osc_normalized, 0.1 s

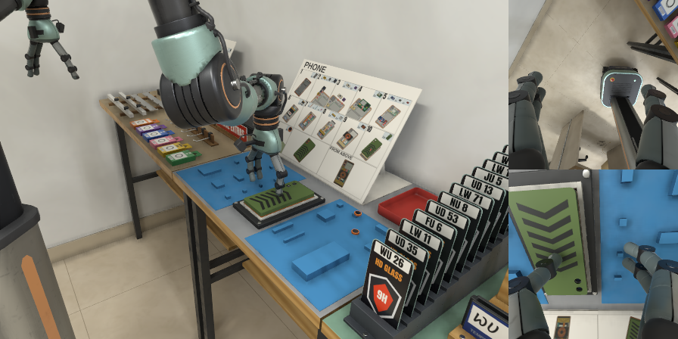R 368 -340 819, -1 -3 -100, 64 77 -3, 82, tips 0 -51 145, 12 48 147, -12 48 147. L 467 335 1027, 0 0 -100, 0 -100 0, 126, tips 0 75 145, 12 -74 147, -12 -74 147. Base. Camera -427 -546 1283, 85 25 -46, 29 -96 0

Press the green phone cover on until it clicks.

[-0.002, -0.003, 0.014, 0.000, 0.000, 0.000, -0.27, 0.000, 0.000, 0.000, 0.000, 0.000, 0.000, 0.000, 0.000, 0.000, 0.003, 0.000, -0.001, 0.000, 0.000, 0.000, -1.00, 0.000, 0.000, 0.000, 0.000, 0.000, 0.000, 0.000, 0.000, 0.000, 0.000, 0.000, 0.000]
